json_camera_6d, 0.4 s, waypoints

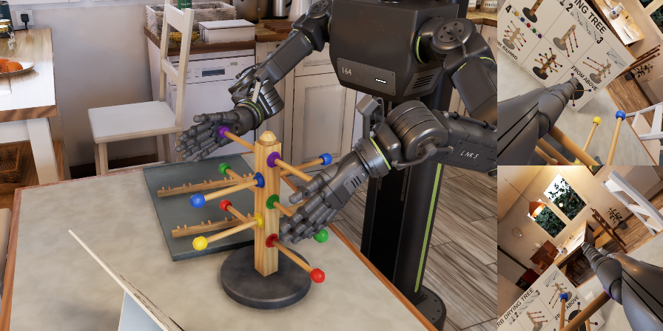R -39 -44 875, 14 51 -85, -99 16 -6, 25, tips 47 87 62, 22 120 81, 4 129 86, -14 122 82, -34 103 71. L 65 29 756, -81 3 58, 30 -84 46, 25, tips 47 -87 62, 23 -121 81, 3 -129 86, -15 -122 82, -33 -103 71. Base. Camera 611, 0 -90 -44
{"right": {"position": [-0.039, -0.044, 0.875], "rotation": [-0.104, -0.845, -0.525, -0.985, 0.160, -0.062], "gripper": 0.025, "thumb": [0.047, 0.087, 0.062], "index": [0.022, 0.120, 0.081], "middle": [0.004, 0.129, 0.086], "ring": [-0.014, 0.122, 0.082], "little": [-0.034, 0.103, 0.071]}, "left": {"position": [0.065, 0.029, 0.756], "rotation": [-0.498, -0.549, -0.672, 0.300, -0.835, 0.461], "gripper": 0.025, "thumb": [0.047, -0.087, 0.062], "index": [0.023, -0.121, 0.081], "middle": [0.003, -0.129, 0.086], "ring": [-0.015, -0.122, 0.082], "little": [-0.033, -0.103, 0.071]}, "base": [0.000, 0.000, 0.000]}

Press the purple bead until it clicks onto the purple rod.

{"right": {"position": [-0.035, -0.044, 0.872], "rotation": [-0.109, -0.852, -0.513, -0.986, 0.157, -0.051], "gripper": 0.025, "thumb": [0.046, 0.087, 0.062], "index": [0.022, 0.120, 0.081], "middle": [0.004, 0.129, 0.086], "ring": [-0.014, 0.122, 0.082], "little": [-0.034, 0.103, 0.071]}, "left": {"position": [0.061, 0.028, 0.757], "rotation": [-0.501, -0.548, -0.669, 0.299, -0.836, 0.461], "gripper": 0.025, "thumb": [0.047, -0.087, 0.063], "index": [0.023, -0.121, 0.081], "middle": [0.003, -0.129, 0.086], "ring": [-0.014, -0.121, 0.082], "little": [-0.033, -0.103, 0.071]}, "base": [0.000, 0.000, 0.000]}
